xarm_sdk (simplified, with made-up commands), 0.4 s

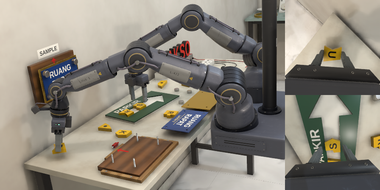R 576 -3 56, 0 0 -100, -99 16 0, 64. L 639 496 51, 15 11 -98, 59 -81 0, 54. Base. Camera -345 1438 682, 50 -80 -34, -86 -49 -11
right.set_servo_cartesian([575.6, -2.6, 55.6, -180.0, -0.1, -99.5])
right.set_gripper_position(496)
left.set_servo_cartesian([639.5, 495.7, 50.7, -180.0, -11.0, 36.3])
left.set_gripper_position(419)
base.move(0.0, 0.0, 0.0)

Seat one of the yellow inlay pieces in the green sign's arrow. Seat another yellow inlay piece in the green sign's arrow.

right.set_servo_cartesian([584.2, -51.7, 85.1, -179.9, -0.2, -96.2])
right.set_gripper_position(427)
left.set_servo_cartesian([619.0, 424.9, 86.2, -180.3, -10.7, 43.0])
left.set_gripper_position(344)
base.move(-0.2, -0.1, 0.0)
